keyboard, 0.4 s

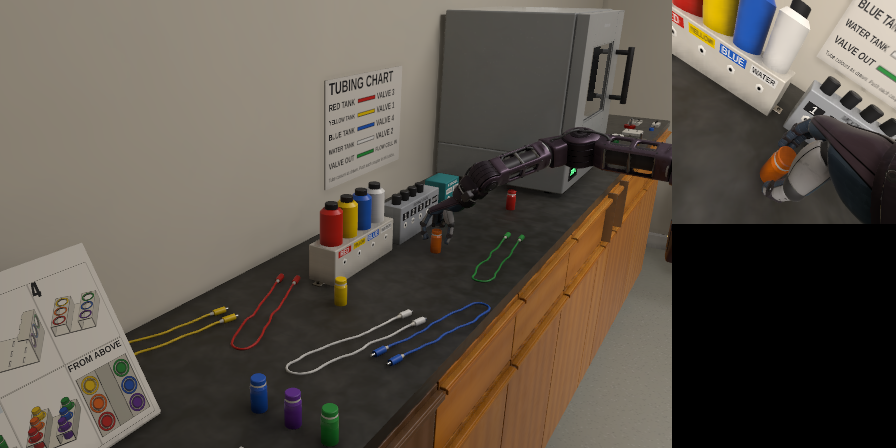R 264 613 1549, -12 98 -16, -83 0 56, 46, tips 13 10 105, 20 68 105, 5 69 105, -8 34 55, -18 33 49. Base. Camera 653, 0 35 94, 100 -1 0

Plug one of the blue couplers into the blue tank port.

> x15 thumb 0 5 0 index 0 -7 0 middle 0 -7 0 little 1 -1 1
